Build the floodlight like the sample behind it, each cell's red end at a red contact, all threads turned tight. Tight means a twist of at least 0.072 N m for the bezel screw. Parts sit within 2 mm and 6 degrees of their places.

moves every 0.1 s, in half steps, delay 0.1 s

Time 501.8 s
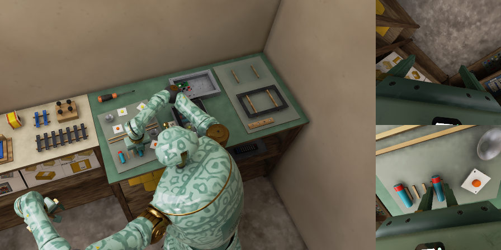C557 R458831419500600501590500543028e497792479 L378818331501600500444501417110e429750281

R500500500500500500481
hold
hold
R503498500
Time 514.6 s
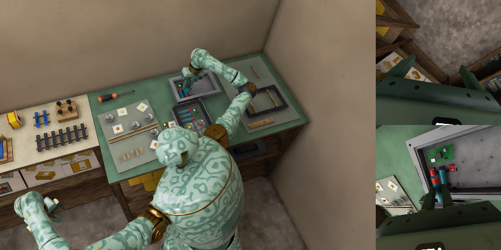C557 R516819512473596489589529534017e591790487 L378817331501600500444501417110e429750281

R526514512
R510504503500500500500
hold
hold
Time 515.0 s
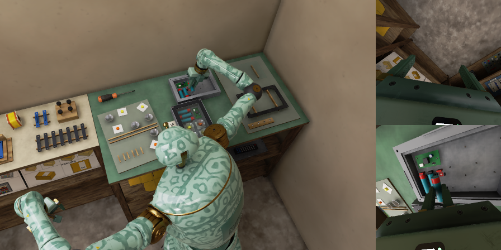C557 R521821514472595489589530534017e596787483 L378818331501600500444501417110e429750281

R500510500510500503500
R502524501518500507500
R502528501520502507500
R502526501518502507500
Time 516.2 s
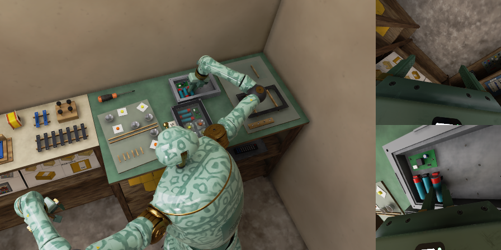C557 R521829514470595493589531534017e601786479 L378817331501600500444501417110e429750281

R500514500494500498500
R500520500
R500522500
R502522501
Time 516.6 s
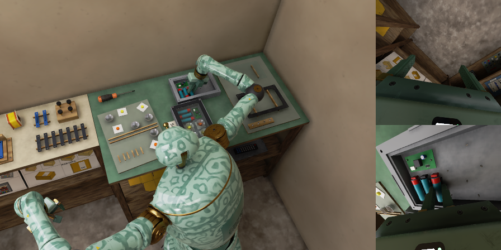C557 R521831514471595489589531533017e598787481 L378817331501600500444501417110e429750281

hold
hold
hold
R502510501
R502502501498500499510
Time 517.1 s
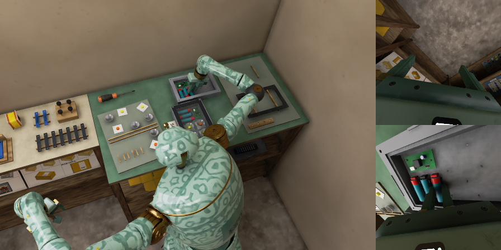C557 R521831514471595489589530533017e598787481 L378818331501600500444501417110e429750281

R502500501498500499504
R500500500
R502490501
R506474502
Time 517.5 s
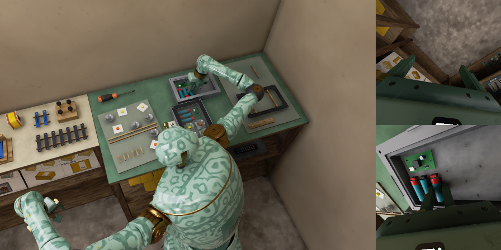C557 R521831514472595489590530533021e598787481 L378818331501600500444501417110e429750281

R504458498
R497448492500502500504
R474452472500506497500
R448464450498512493500
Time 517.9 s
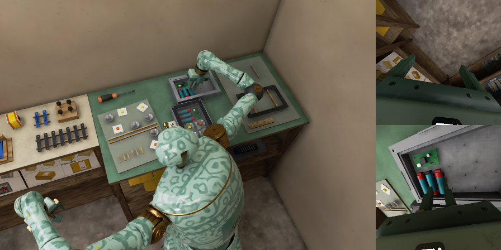C557 R521822513472595489590530532025e597786482 L378817331501600500444501417110e429750281

R425480425499516489500
R412490409498520487500
R412496400498524487500e402540553
R414498394499524486500e389530549
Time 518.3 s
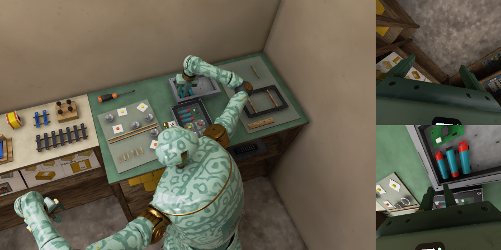C557 R505818497478597492595523520025e586792490 L378817331501600500444501417110e429750281

R422500388499524486500
R427500382499526486500
R437500377500526487500
R445500374500526487500
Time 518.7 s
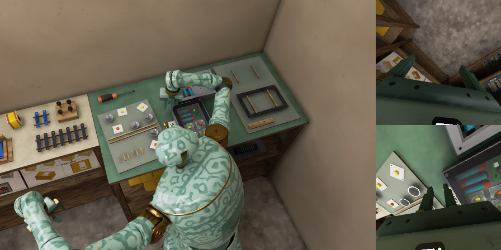C557 R489818473487599496599513503025e562795498 L378817331501600500444500417110e429750281

R455500371499526489500
R462500370499526489500
R469502373501524490500
R476504384501522490500
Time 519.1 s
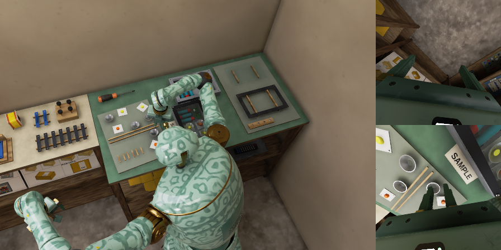C557 R481818446495600500599505486025e535786497 L378817331501600500444500417110e429750281

R483504409499518492500e412474467
R488504437498512496500
R495504466
hold
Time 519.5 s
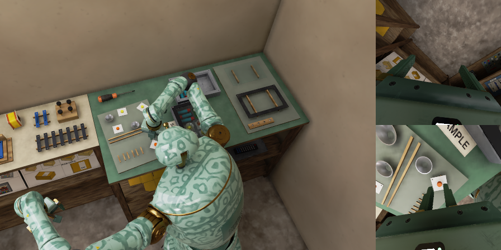C557 R478819429500600502597501476025e515779490 L378818331501600500444501417110e429750281

hold
hold
R501498498
R501500498
R501514498
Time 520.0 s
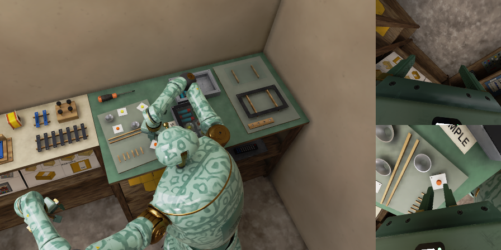C557 R477819429499600501597501475025e514779489 L378817331501600500444501417110e429750281

R503532497
R503542497
R501542498
R502532501
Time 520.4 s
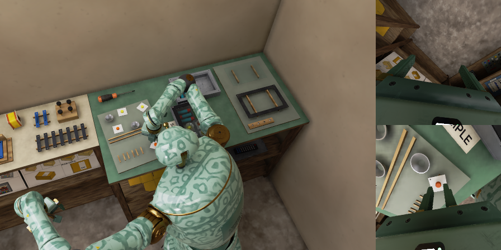C557 R478825428499600501597501475025e514783490 L378818331501600500444501417110e429750281

R502520501
hold
hold
hold
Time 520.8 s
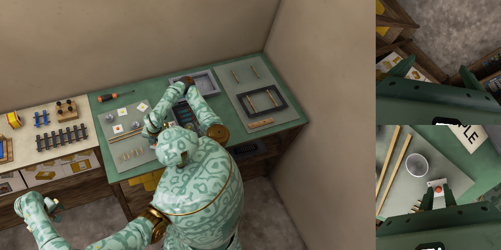C557 R478830428499600501597501475025e514787490 L378817331501600500444501417110e429750281

R501498498501500498484
hold
R501500498500500500500
hold
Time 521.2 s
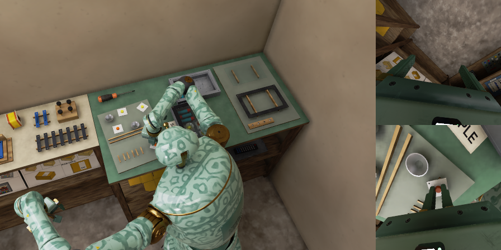C557 R478830428500600501597500475015e513787490 L378818331501600500444501417110e429750281

hold
hold
R502474501500500500504
R503450505500502500500
R508438525500506500500
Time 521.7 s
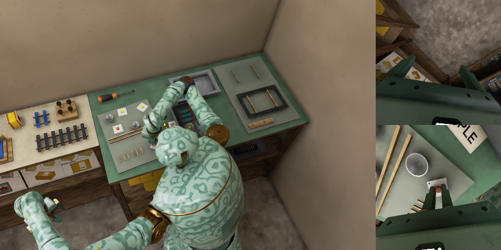C557 R478828428500600501597500475015e513785490 L378818331501600500444501417110e429750281

R511442552500512500500e554468517
R518454587500520500500e581486528
R527470610500526500500
R532484622500530500500
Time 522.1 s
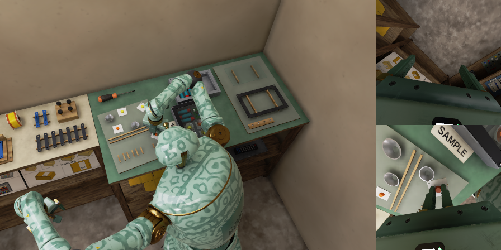C557 R479817439500600501594501467015e524778493 L378818331501600500444501417110e429750281

R535494625501530498500
R538500625501532498500
R542500623503532500500e598512503
R550500622503532500500e593510496
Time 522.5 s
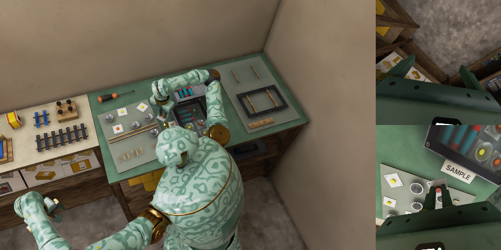C557 R486815465500600500585500448015e547781498 L378817331501600500444501417110e429750281

R556500619503532500500
R561502616501532498500
R567502613501532498500
R572500610503532500500
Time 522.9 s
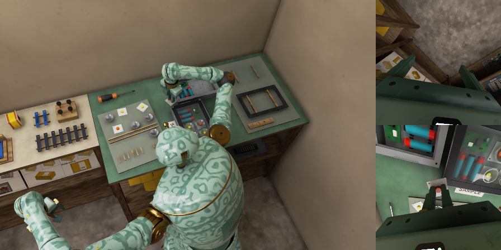C557 R496815490500600500571500429015e565784497 L378817331501600500444501417110e429750281

R576500608503530500500
R582502605501530498500
R583508600501530498500
R576518589504528498500
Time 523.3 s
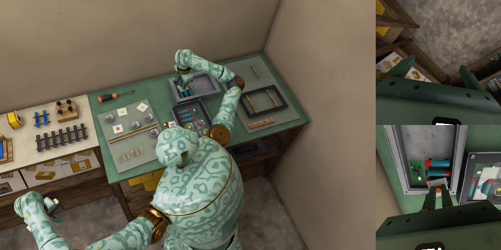C557 R512815512500600500554500416015e576787494 L378817331501600500444501417110e429750281

R567528576504524498500
R551532557501518498500
R535526538501512498500
R520514520
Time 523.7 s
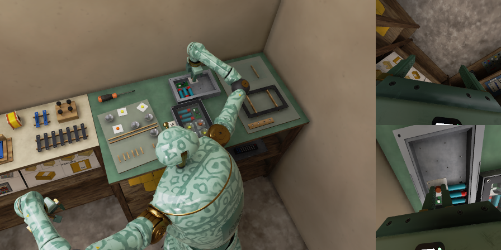C557 R525820528501600500538500408015e583790491 L378817331501600500444501417110e429750281

R506504505
R500500500500502500500
hold
hold
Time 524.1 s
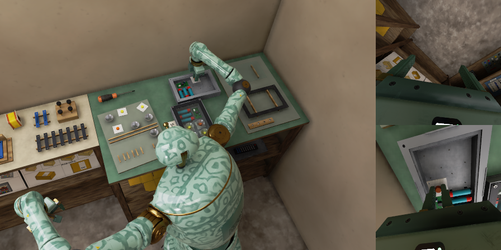C557 R527822531501600501536500407015e583790491 L378817331501600500444501417110e429750281

hold
R500504500
R500508500
R502510501
R503510500
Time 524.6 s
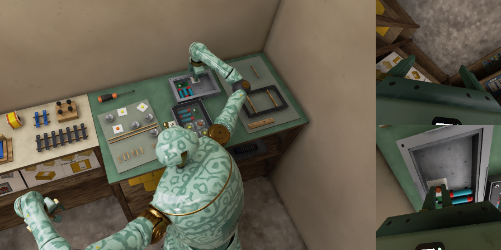C557 R527823531501600501535500406015e583791491 L378817331501600500444501417110e429750281

R503512500
R502512501501500498500
R500510500
R501510498
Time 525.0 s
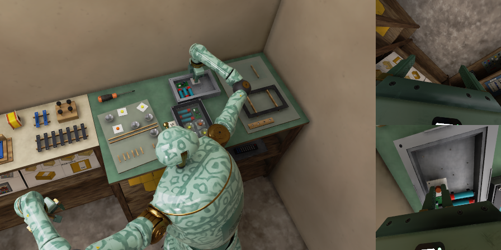C557 R527826531502600501535500406015e584791491 L378817331501600500444501417110e429750281

R501510498
R501510498
R500510500
R500510500
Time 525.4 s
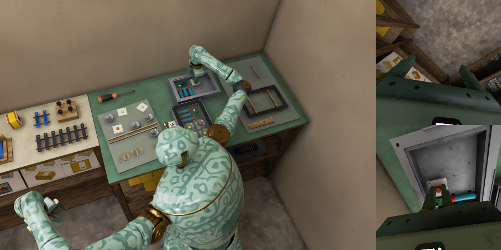C557 R527828531502600501535500406015e584791491 L378817331501600500444501417110e429750281

R500510500
R501510498
R501512498
R500512500
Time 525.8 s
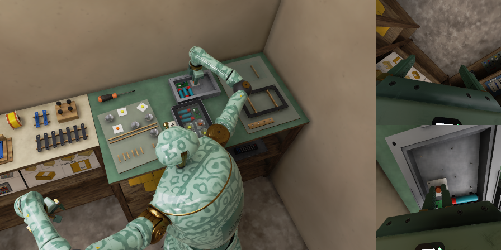C557 R527830531502600501535500406015e585792490 L378817331501600500444501417110e429750281

R500506500
hold
R500500500
hold
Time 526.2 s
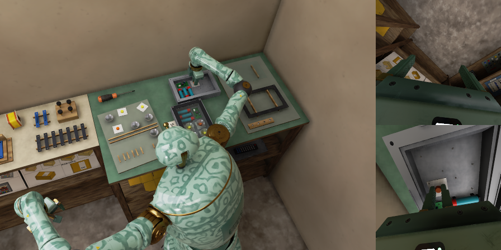C557 R527831531502600501535501406015e585792490 L378818331501600500444501417110e429750281

hold
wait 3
R500500500500500500510
R501500498500500500505
hold
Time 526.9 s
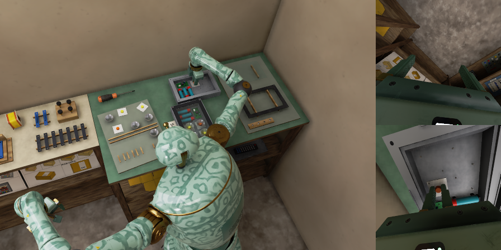C557 R527831531502600501535500406019e585792490 L378817331501600500444501417110e429750281

hold
R500498500
R500480500
R500456500
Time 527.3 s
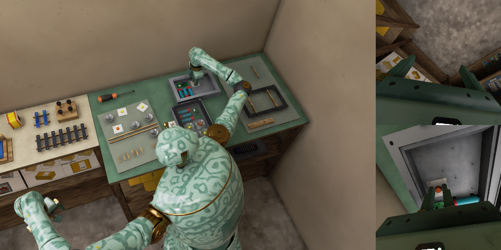C557 R527831531502600501535500406020e585792490 L378817331501600500444501417110e429750281

R494446495500498500500
R482450487500494500506
R455462472500488500500
R427474456500482500500
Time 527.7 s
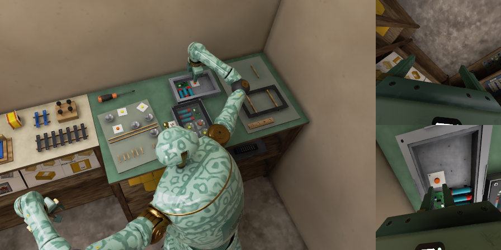C557 R524821530502600501538501407026e582790492 L378817331501600500444501417110e429750281

R405486442499476502500
R393494434499472502500
R390498432500470500500
R390498432500472500500
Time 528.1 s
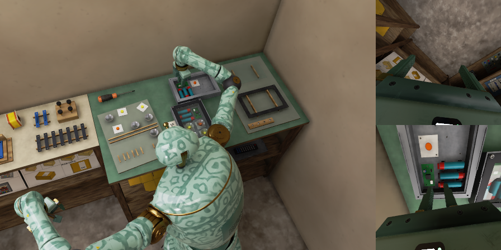C557 R504818517501600501554501416026e571788496 L378817331501600500444501417110e429750281

R390498432499472502500
R389498433499472502500
R387498432499470502500
R390500432499470502500
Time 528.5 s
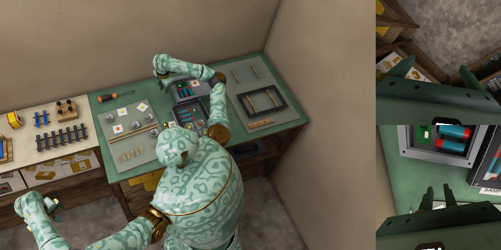C557 R481818502501600501570500429026e553786499 L378817331501600500444500417110e429750281

R399506437499474502500
R408512444500476503500
R427516456500480503500
R448514468500486503500
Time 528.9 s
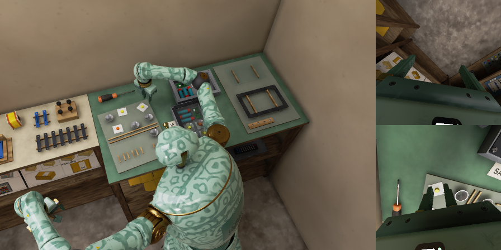C557 R461820489501600501582500443026e532786497 L378818331501600500444501417110e429750281

R472508484
R491502495
hold
R503498500500500500500
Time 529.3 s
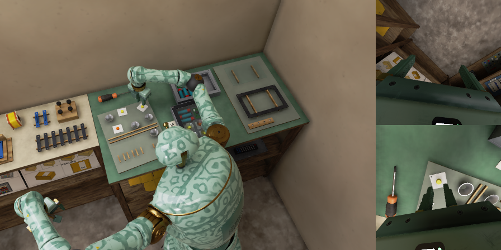C557 R455822486500600501585501447026e525787495 L378817331501600500444501417110e429750281

hold
R500500500
R503512500
R504528501
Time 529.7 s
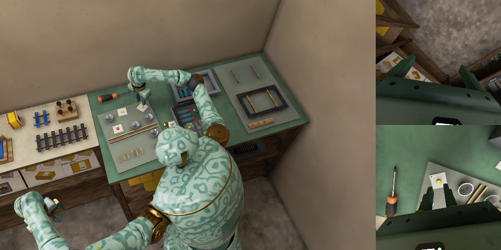C557 R455822486500600501585501447026e525787495 L378817331501600500444501417110e429750281

R506538502501500498500
R504542501
R501534498
R500522500
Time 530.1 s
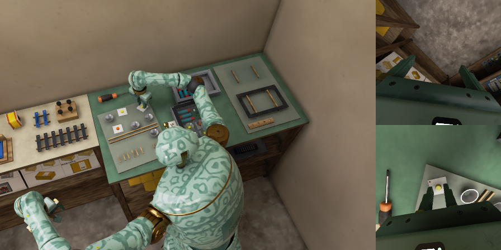C557 R456830486501600502585500447026e526792495 L378818331501600500444501417110e429750281

R500508500
R501502498
R501500498500500500483
hold
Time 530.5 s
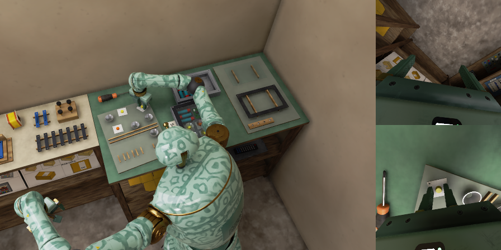C557 R456832486501600502585500447026e526794495 L378817331501600500444501417110e429750281

hold
hold
hold
R501500498500500500504
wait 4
R502474501
R505446507500502500500
R516430530500506500500
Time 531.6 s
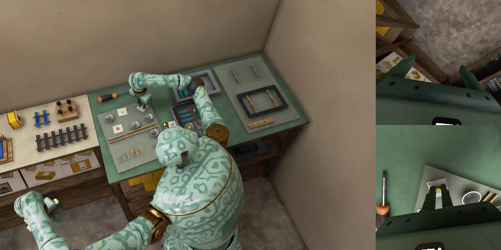C557 R456831486501600501585500447015e526793495 L378818331501600500444501417110e429750281

R531432559500512500500
R549446590499518502500
R562462609500522500500
R577482613500524500500
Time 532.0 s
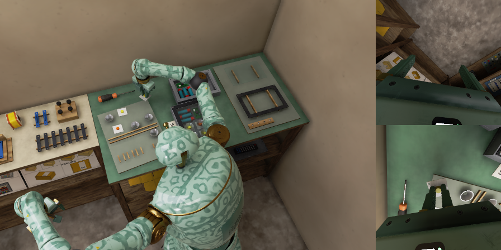C557 R462817498501600501580500440015e531785496 L378818331501600500444501417110e429750281

R586492608502528501500
R603498592502530501500
R617500572501532498500
R629500540501530498500
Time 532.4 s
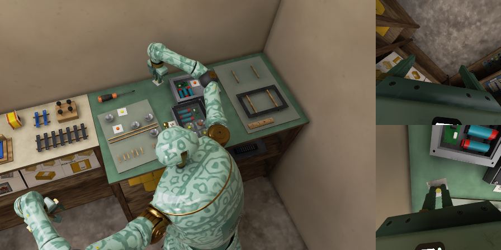C557 R479815521500600500567500426015e544784498 L378818331501600500444501417110e429750281

R634498513501530498500
R638502487498530499500
R634508470498528499500
R622520460498524499500
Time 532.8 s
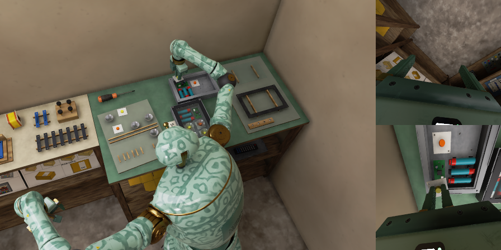C557 R507815526500600501549501413015e568786496 L378817331501600500444501417110e429750281

R607528458498520499500
R583530465498514499500
R556524475498510499500
R527514487
